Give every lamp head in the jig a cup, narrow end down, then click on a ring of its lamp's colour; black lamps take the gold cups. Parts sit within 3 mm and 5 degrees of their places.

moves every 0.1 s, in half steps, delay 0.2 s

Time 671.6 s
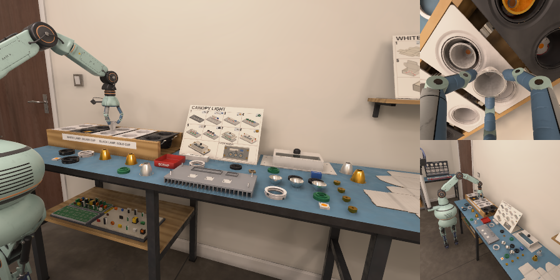C513 R360547574500600500507500600048t500468646i527515646m472516646e316446508

R500506500
R500504500t500505499i495497499m506496499
R500502500t500502500i498499500m502499500
R500502500t500499500i501500500m499501500
Rt500497500i503501500m497501500
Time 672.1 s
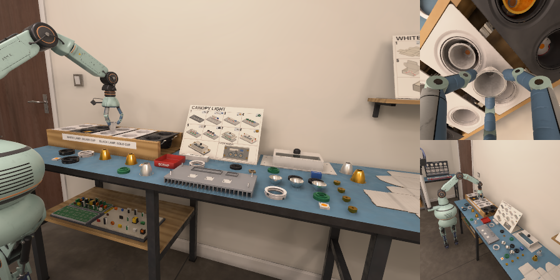C513 R360548574500600500507500600048t500468646i527515646m472516646e316447508

Rt500495500i504502500m496502500
hold
Ri503502500m499501500
Ri502502500m499500500
Rt500499500m499500500
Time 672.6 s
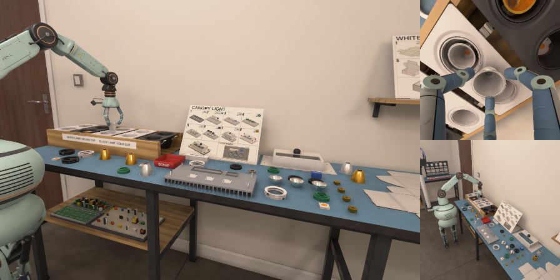C513 R360548574500600500507500600057t500463647i531517647m468518647e316447508

R500496500
R502492501
R502490501m500501500
R503492499
hold
hold
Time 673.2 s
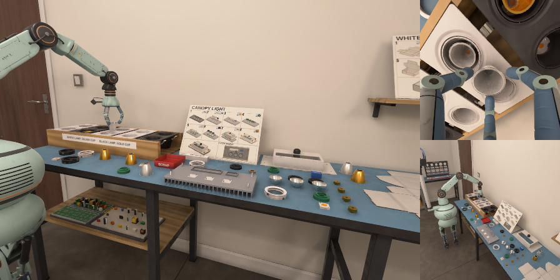C513 R360547574500600500507500600060t500462647i533519647m467519647e316446508

Rt500506500i495497500m505497500
Rt500512500i489494500m510494500
Rt500512500m510494500
Rt500501499i498499499m502499499
Rt500502498i496498498m505497498
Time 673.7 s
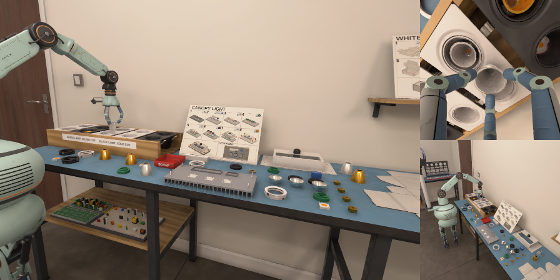C513 R360546574500600500507500600048t500468647i528516647m472517647e316446508

Rt500508498i491495497m510494497
Rt500509498
hold
Ri491495497
hold
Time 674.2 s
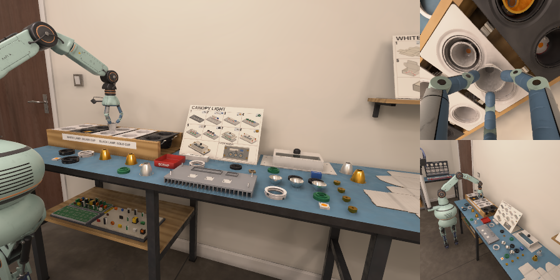C513 R360546574500600500507500600040t500473646i524514646m476514646e316446507

hold
R505498496499498502500
R515494488499494502500
R535490474500488500500
R552488457500482500500
R568490443500476500500
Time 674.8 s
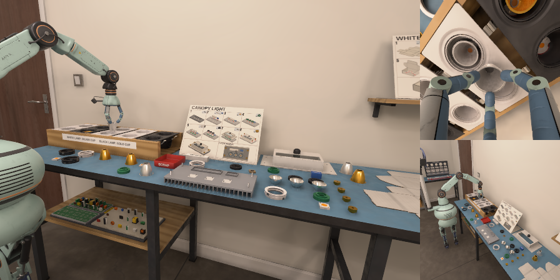C513 R362545572499600500504500600039t500473646i524514647m475514647e317446507

R578494438500472500500
R582496436500472500500
R580496435498472499500
R573500439498474499500
R565510448501476498500
